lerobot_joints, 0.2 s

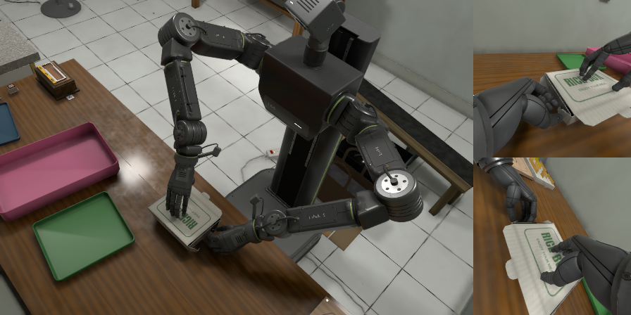R joints 120 17 -129 98 88 -32 50, 550 10 69, -2 -1 -100, 81 58 -3, 54, tips 13 23 105, 18 84 106, 4 97 104, -11 96 101, -25 91 84. L joints 113 51 -138 110 26 -6 131, 544 131 33, -2 -70 -71, -100 2 0, 15, tips 13 -26 105, 18 -53 105, 3 -53 105, -11 -54 102, -24 -56 92. Torso joints 604. Base. Camera 927 499 994, -49 -42 -76, -72 69 9
{"right_j1.pos": 120.3, "right_j2.pos": 16.6, "right_j3.pos": -129.0, "right_j4.pos": 97.6, "right_j5.pos": 88.3, "right_j6.pos": -31.8, "right_j7.pos": 49.8, "right_grip.pos": 68, "right_thumb_x.pos": 13.2, "right_thumb_y.pos": 23.4, "right_thumb_z.pos": 105.4, "right_index_x.pos": 18.0, "right_index_y.pos": 84.1, "right_index_z.pos": 105.8, "right_middle_x.pos": 3.6, "right_middle_y.pos": 96.7, "right_middle_z.pos": 103.7, "right_ring_x.pos": -10.9, "right_ring_y.pos": 95.6, "right_ring_z.pos": 100.5, "right_little_x.pos": -24.6, "right_little_y.pos": 90.8, "right_little_z.pos": 83.8, "left_j1.pos": 113.2, "left_j2.pos": 51.2, "left_j3.pos": -138.4, "left_j4.pos": 109.6, "left_j5.pos": 26.4, "left_j6.pos": -5.9, "left_j7.pos": 130.9, "left_grip.pos": 18, "left_thumb_x.pos": 12.9, "left_thumb_y.pos": -25.6, "left_thumb_z.pos": 104.8, "left_index_x.pos": 17.7, "left_index_y.pos": -52.8, "left_index_z.pos": 105.2, "left_middle_x.pos": 3.2, "left_middle_y.pos": -53.3, "left_middle_z.pos": 105.2, "left_ring_x.pos": -10.8, "left_ring_y.pos": -53.7, "left_ring_z.pos": 102.0, "left_little_x.pos": -23.7, "left_little_y.pos": -55.6, "left_little_z.pos": 91.5, "t1.pos": 604.3, "forward.pos": 0.0, "left.pos": 0.0, "turn_left.pos": 0.0}

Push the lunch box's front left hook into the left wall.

{"right_j1.pos": 120.2, "right_j2.pos": 16.5, "right_j3.pos": -129.0, "right_j4.pos": 97.5, "right_j5.pos": 88.4, "right_j6.pos": -31.8, "right_j7.pos": 49.7, "right_grip.pos": 67, "right_thumb_x.pos": 13.4, "right_thumb_y.pos": 24.3, "right_thumb_z.pos": 105.2, "right_index_x.pos": 17.6, "right_index_y.pos": 86.6, "right_index_z.pos": 105.0, "right_middle_x.pos": 3.6, "right_middle_y.pos": 97.6, "right_middle_z.pos": 103.4, "right_ring_x.pos": -10.8, "right_ring_y.pos": 95.2, "right_ring_z.pos": 100.8, "right_little_x.pos": -24.5, "right_little_y.pos": 91.2, "right_little_z.pos": 84.2, "left_j1.pos": 113.0, "left_j2.pos": 51.4, "left_j3.pos": -138.2, "left_j4.pos": 109.9, "left_j5.pos": 26.3, "left_j6.pos": -6.2, "left_j7.pos": 130.8, "left_grip.pos": 8, "left_thumb_x.pos": 12.9, "left_thumb_y.pos": -33.6, "left_thumb_z.pos": 102.8, "left_index_x.pos": 17.7, "left_index_y.pos": -49.8, "left_index_z.pos": 104.2, "left_middle_x.pos": 3.2, "left_middle_y.pos": -51.3, "left_middle_z.pos": 104.2, "left_ring_x.pos": -10.8, "left_ring_y.pos": -49.4, "left_ring_z.pos": 102.0, "left_little_x.pos": -23.6, "left_little_y.pos": -51.3, "left_little_z.pos": 91.5, "t1.pos": 604.2, "forward.pos": 0.0, "left.pos": 0.0, "turn_left.pos": 0.0}
